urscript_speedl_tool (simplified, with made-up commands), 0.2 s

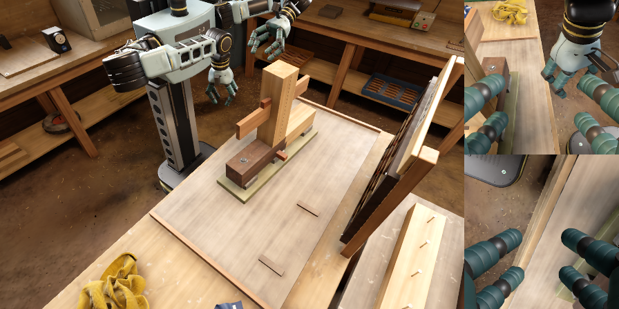R -39 589 805, 2 100 0, 97 -2 -25, 31, tips 18 -23 132, 19 24 131, -19 23 131, -19 -23 131. L 98 427 862, -60 50 -62, -71 1 70, 59, tips 18 38 131, 19 -37 131, -19 -38 131, -19 38 131. Base. Camera 807, 0 75 66, 100 0 0

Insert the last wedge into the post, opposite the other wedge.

right: speedl(in_tool([0.002, 0.000, 0.000, 0.00, 0.00, 0.00]), a=5)
right: rq_move(186)
right: set_thumb([0.000, 0.000, 0.000])
right: set_index([0.000, 0.000, 0.000])
right: set_middle([0.000, 0.000, 0.000])
right: set_ring([0.000, 0.000, 0.000])
left: speedl(in_tool([-0.002, 0.145, -0.009, 0.00, 0.00, 0.00]), a=5)
left: rq_move(120)
left: set_thumb([0.000, 0.000, 0.000])
left: set_index([0.000, 0.000, 0.000])
left: set_middle([0.000, 0.000, 0.000])
left: set_ring([0.000, 0.000, 0.000])
set_base([0.000, 0.000, 0.00])
